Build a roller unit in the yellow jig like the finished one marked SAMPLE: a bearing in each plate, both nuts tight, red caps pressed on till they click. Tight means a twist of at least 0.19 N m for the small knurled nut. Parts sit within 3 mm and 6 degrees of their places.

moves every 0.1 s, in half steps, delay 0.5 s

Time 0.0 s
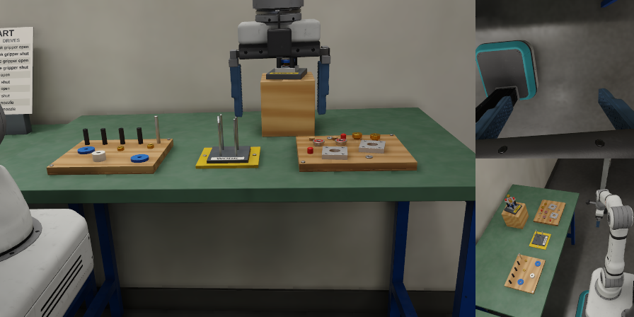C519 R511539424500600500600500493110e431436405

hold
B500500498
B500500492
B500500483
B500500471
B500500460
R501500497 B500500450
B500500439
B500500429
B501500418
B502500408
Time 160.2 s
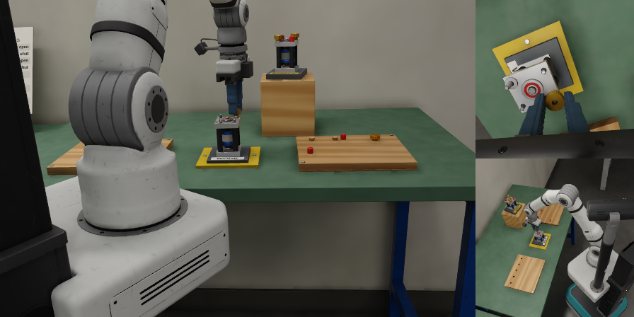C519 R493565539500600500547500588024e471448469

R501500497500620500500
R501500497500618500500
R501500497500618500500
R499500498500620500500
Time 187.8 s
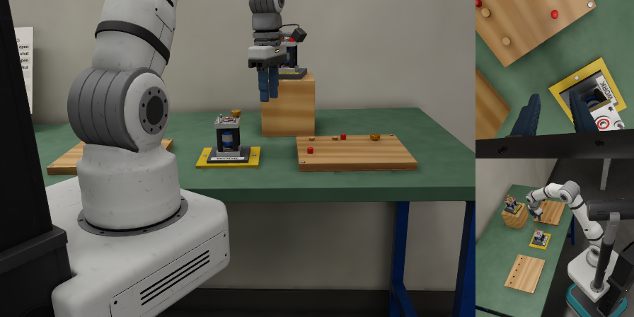C519 R516558540500600500453500412036e479450469

R562518504499420498500
R564518503500420500500
R564520503500422500500
R564520503500422500500
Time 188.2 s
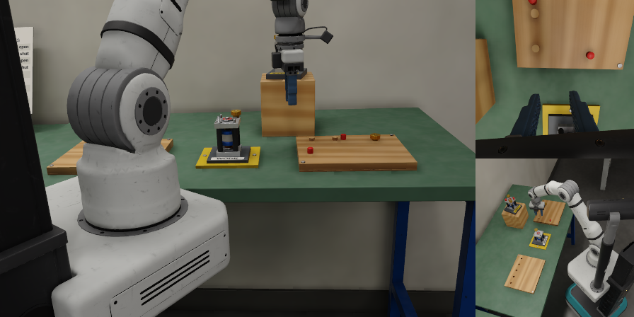C519 R529561540500600500509500400036e487454472

R562520504500420500500
R564520503500420500500
R564522503502422499500
R561522502502422499500
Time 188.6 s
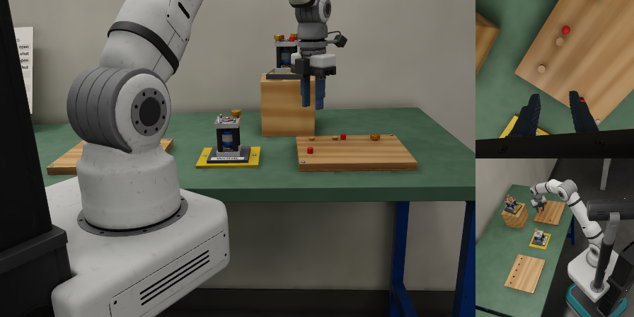C519 R543565541500600500563500422036e495460474

R561522502499420498500
R564522503499420498500
R562524504500422500500
R562524504500424500500
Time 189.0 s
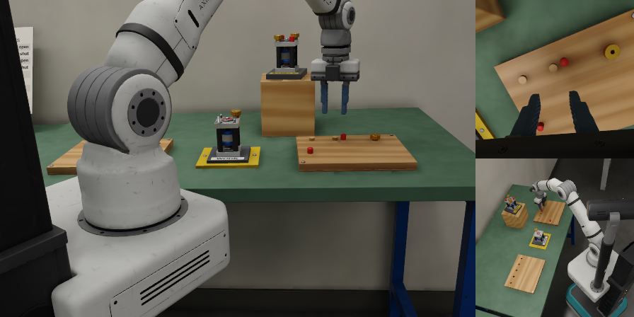C519 R558570542500600501597501477036e505470478

R557522502500428500500
R544516500502446499500
R528510500502464499500
R512504500
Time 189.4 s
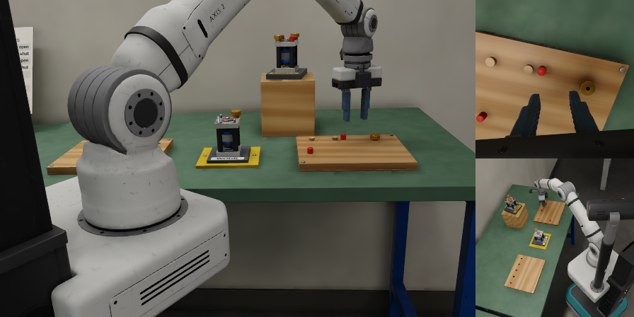C519 R572575542499600500594501534036e513480480

R503502501499494498500
hold
R500498500
R500502500
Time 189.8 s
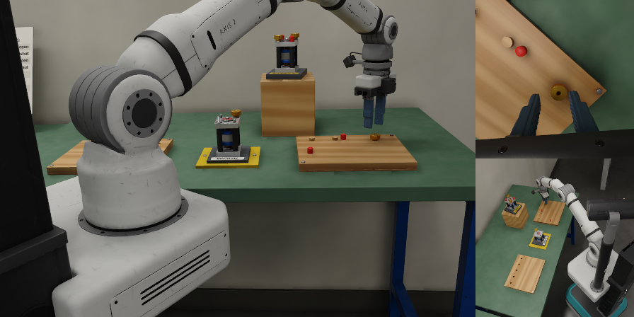C519 R581578543499600501572500569036e519489481

R500516500
R501530502
R501534502
R500530500
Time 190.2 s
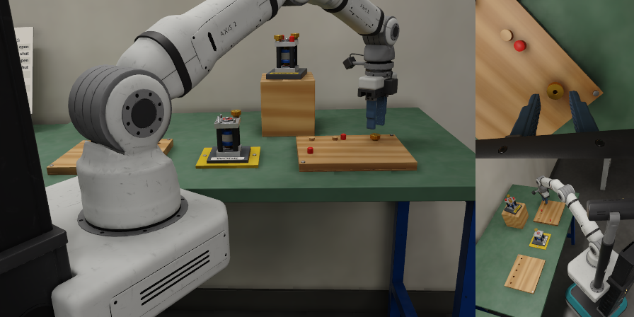C519 R582579543500600500570500571036e519490481

R497516499
hold
hold
R500498500500500500464
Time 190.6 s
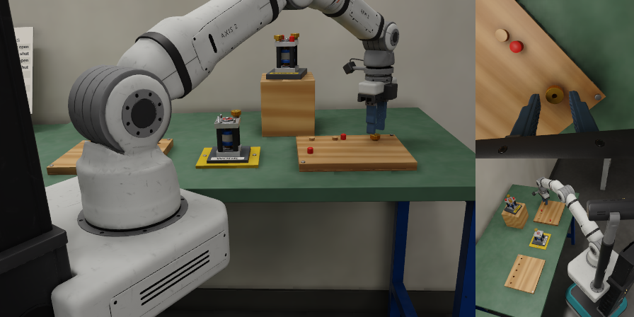C519 R582584543500600500570500571036e520492482

hold
hold
hold
hold
hold
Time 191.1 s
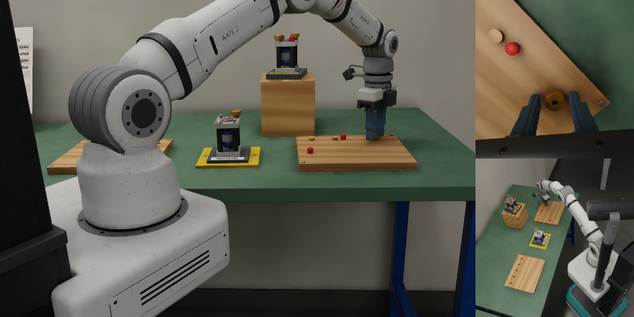C519 R582586543500600500570500571036e520493482

hold
hold
R497486499
R489472497
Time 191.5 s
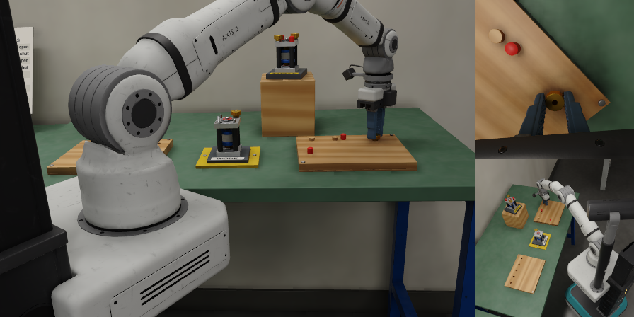C519 R582586543500600500570500571023e520493482

R464452493500496500500
R437440490500492500500
R412438488500490500500
R396446484501488502500
R388454482501488502500
R385460481498486501500
R385464481498486501500
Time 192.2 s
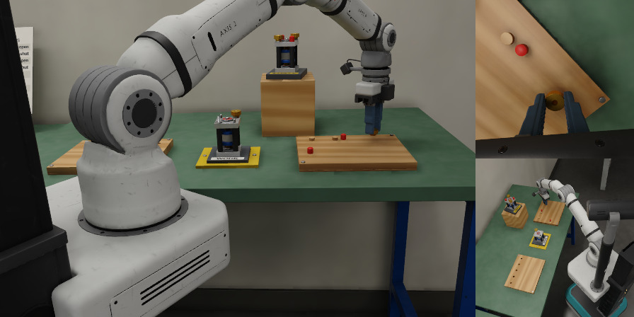C519 R578581542500600500570500572023e518487481

R384468484498486501500
R383472482500486500500
R382474483501486502500
R382476480499486503500
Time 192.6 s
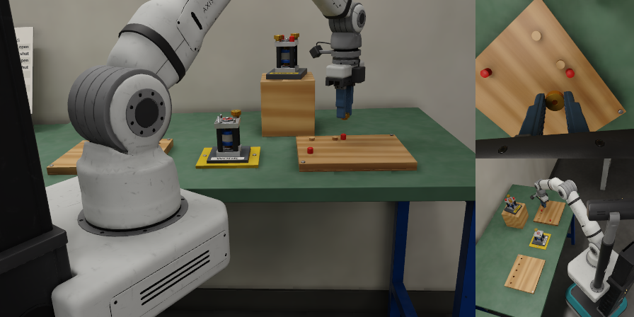C519 R554568539500600501563499578023e500464474

R382478480498486501500
R382480483498486501500
R382480483501488502500
R386482483501488502500
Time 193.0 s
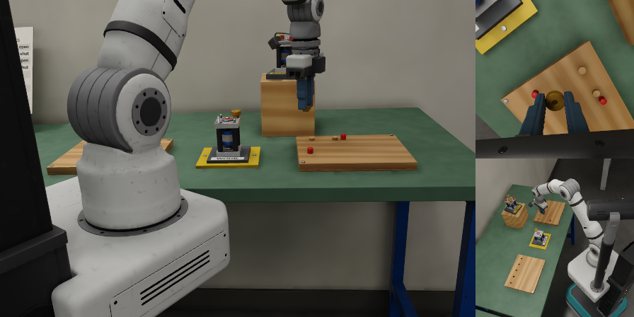C519 R530562535500600501554499584023e486451468

R393484483498488501500
R418488490498490501500
R446492494501494502500
R476496498501496502500
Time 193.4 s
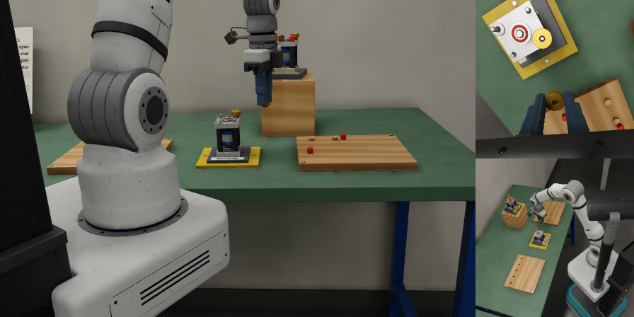C519 R508558531500600500546500589023e475445463

hold
R500500500498500501500
hold
R500500500
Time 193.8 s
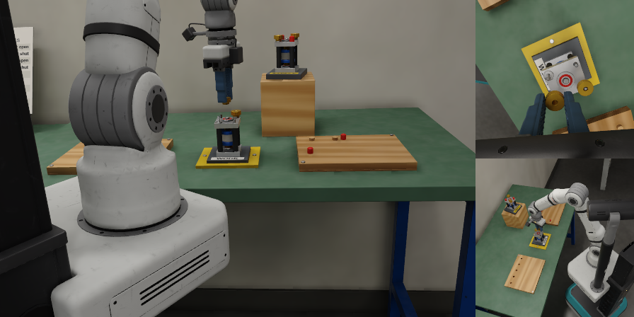C519 R486555528500600500539500592023e465440456

R500504500
R501522502
R500540500
R500542500
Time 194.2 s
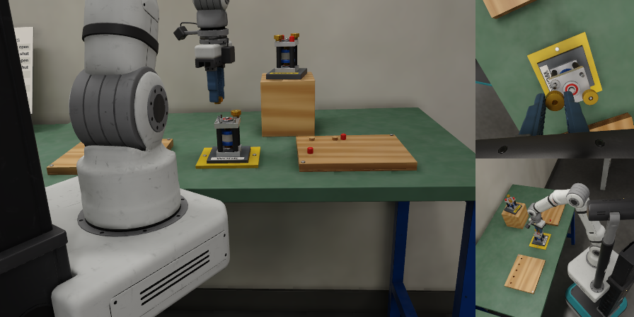C519 R483554527499600500537500593023e464440455

R500530500
R500520500
R500516500
R500510500
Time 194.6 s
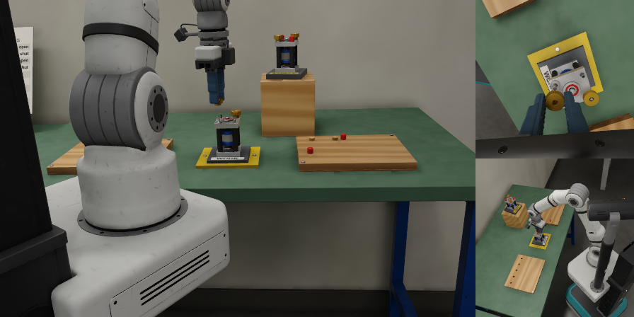C519 R483556528499600500537500593023e464440457

hold
hold
R500502500502526499500
R500502500502556499500
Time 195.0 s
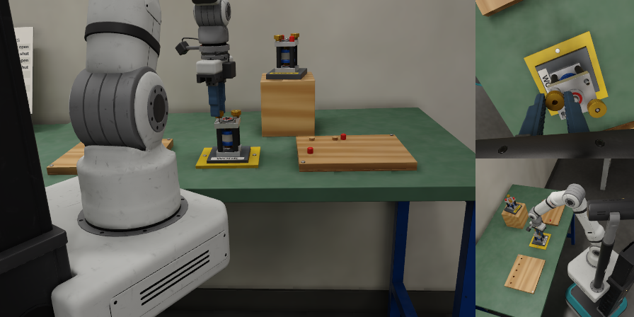C519 R483564528499600500537500593023e466443461

R500502500500586500500
R500502500500606500500
R500502500500614500500
R500502500500616500500
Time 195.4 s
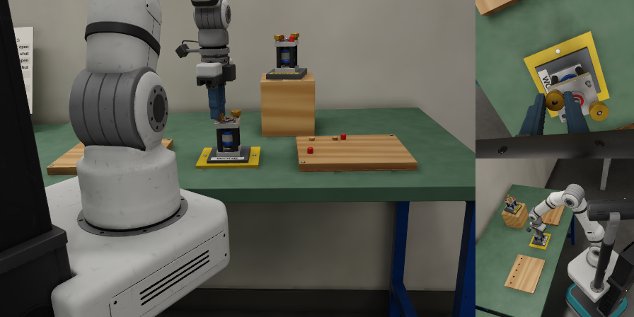C519 R483564528499600500539500592023e466443461

R498502501502618499500
R498502501502618499500
R498502501502618499500
R498502501501618502500
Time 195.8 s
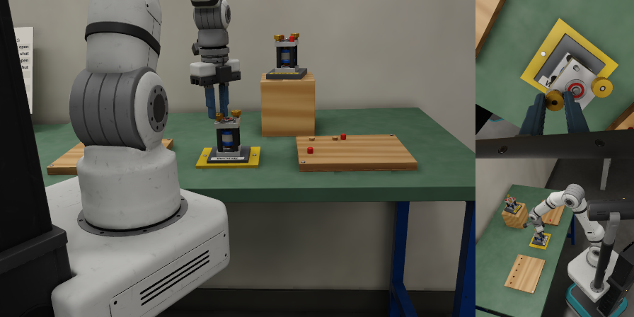C519 R483564528500600500592500539023e466443461

R498502501501618502500
R498502501500616500500
R498502501502616499500
R498502501503618501500
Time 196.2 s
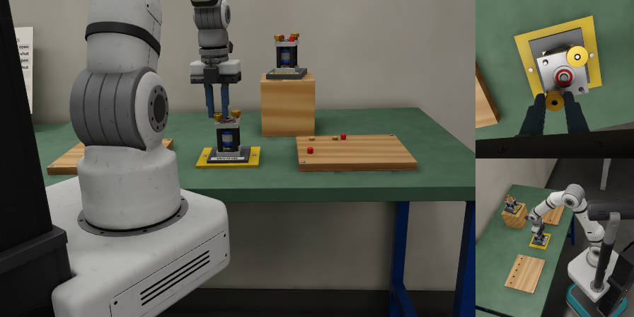C519 R483564528500600500594500466023e466443461

R498502501503618501500
R498502501501618502500
R498502501503616501500
R498502501503616501500
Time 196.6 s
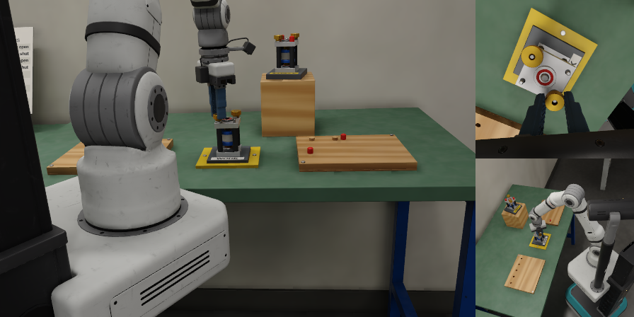C519 R483564528501600500525500403023e465443461

R498502501502618499500
R498502501502614499500
R499502503502596499500
R499502503502572499500
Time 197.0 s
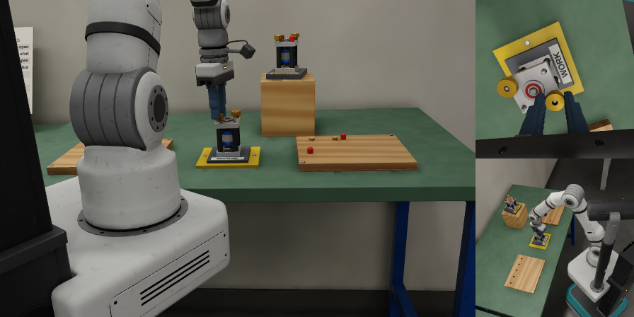C519 R483564527501600500443500418023e466443462

R499502503502540499500
R499502503502516499500
hold
hold
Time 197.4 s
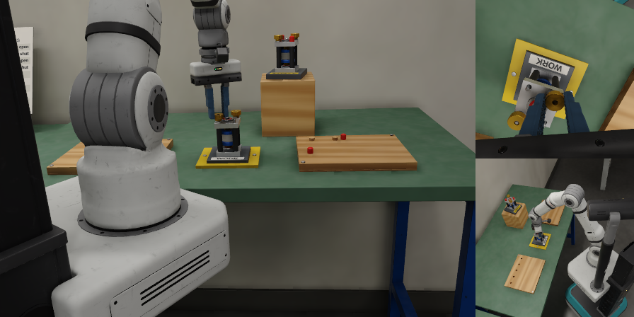C519 R483565527500600499403500476023e466443462

R500500500500500500500
hold
hold
hold
